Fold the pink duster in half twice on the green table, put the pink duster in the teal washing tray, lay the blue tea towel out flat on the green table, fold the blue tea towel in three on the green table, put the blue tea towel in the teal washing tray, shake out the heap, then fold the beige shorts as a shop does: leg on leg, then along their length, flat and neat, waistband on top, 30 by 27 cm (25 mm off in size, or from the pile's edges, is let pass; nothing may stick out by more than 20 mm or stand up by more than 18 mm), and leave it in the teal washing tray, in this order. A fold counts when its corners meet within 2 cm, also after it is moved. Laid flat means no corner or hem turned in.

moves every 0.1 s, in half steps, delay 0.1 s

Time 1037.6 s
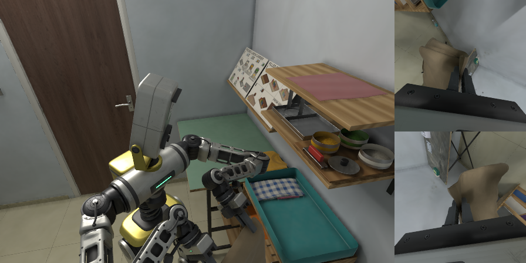C532 R513677327559564451450577541009e438656295 L542676364560564451550423460007e559664436

B523502577
L501500502 B524502579
B525502581
B525502581
R500500500 B525502580
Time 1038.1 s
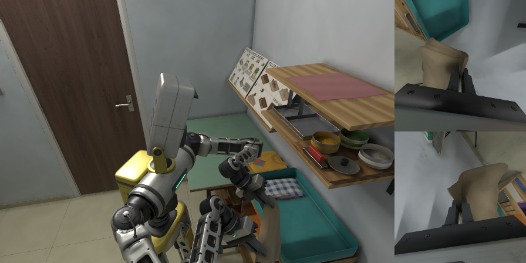C532 R547677346571564471440577524009e485656293 L564677390571564471559423476007e559664462

B524501579
B523501577
L498498501 B522502573
B521502569
B520501564
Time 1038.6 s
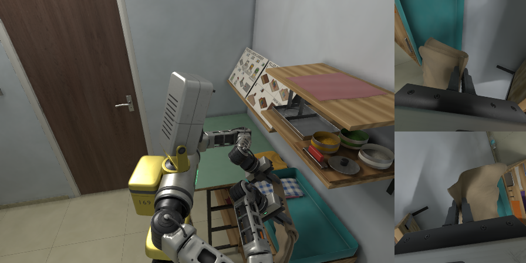C532 R574678373576564493436577506009e530656304 L577676419576564493564423494007e551664488

B518501558
B515501551
B513500544
R497498499 B511500536
R498498496 L501498497 B509500528
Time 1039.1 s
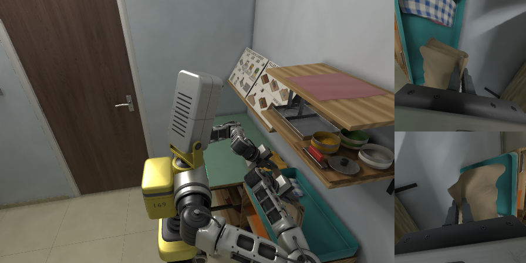C532 R587678395576564508436577493009e560656320 L580676441576564508564423507007e541664504

B506500519
R499498498 B503500510
L499500498500500500500
hold
R499500498
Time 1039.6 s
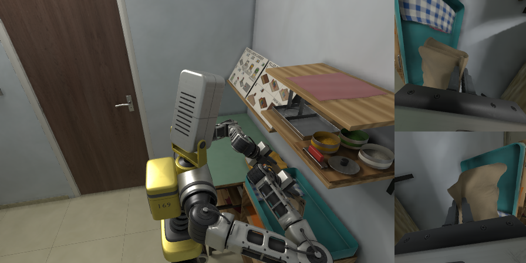C532 R589677400576564512437577490009e567656326 L581676446576564512563423510007e537664508

hold
hold
hold
hold
hold
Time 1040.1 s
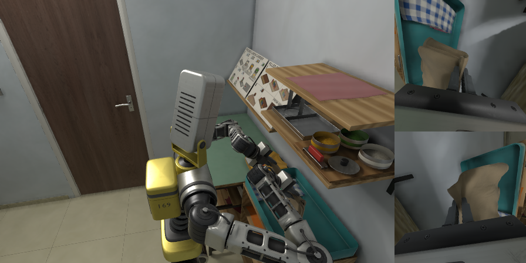C532 R589677400576564512437577490009e567656326 L581677446576564512563423510007e537664508

hold
hold
hold
hold
hold
